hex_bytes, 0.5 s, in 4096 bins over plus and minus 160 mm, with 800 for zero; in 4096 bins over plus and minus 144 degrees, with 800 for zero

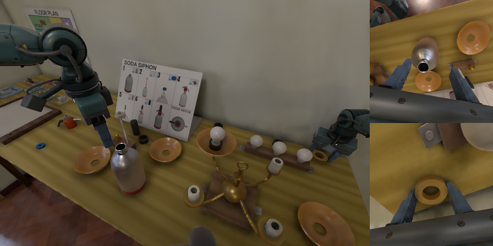R 536 514 427, 10 98 15, -80 -1 60, 55. L -208 284 306, 0 100 0, -62 0 79, 70. Base. Camera 529, 0 63 77, 100 0 0

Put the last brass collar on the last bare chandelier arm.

89D8B039081080885E8DB8008008008008008005CA800800800
